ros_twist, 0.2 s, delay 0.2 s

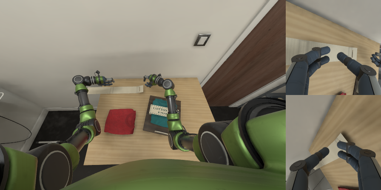R 631 -116 116, 49 42 -77, -58 -50 -64, 17, tips 0 -18 146, 12 16 147, -12 16 147. L 668 175 123, 35 -58 -73, -10 -80 59, 15, tips 0 16 146, 12 -15 146, -12 -15 146. Base. Camera 102 -10 786, 51 -8 -85, -15 -99 0

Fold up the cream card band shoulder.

right_twist: {linear: {x: 0.000, y: 0.000, z: -0.003}, angular: {x: 0.00, y: 0.00, z: 0.00}}
right_gripper: {position: 0.017}
right_thumb: {thumb_x: 0.000, thumb_y: 0.000, thumb_z: 0.000}
right_index: {index_x: 0.000, index_y: 0.000, index_z: 0.000}
right_middle: {middle_x: 0.000, middle_y: 0.000, middle_z: 0.000}
left_twist: {linear: {x: 0.000, y: -0.002, z: -0.004}, angular: {x: 0.00, y: 0.00, z: 0.00}}
left_gripper: {position: 0.014}
left_thumb: {thumb_x: 0.000, thumb_y: 0.000, thumb_z: 0.000}
left_index: {index_x: 0.000, index_y: 0.000, index_z: 0.000}
left_middle: {middle_x: 0.000, middle_y: 0.000, middle_z: 0.000}
cmd_vel: {linear: {x: 0.000, y: 0.000}, angular: {z: 0.00}}
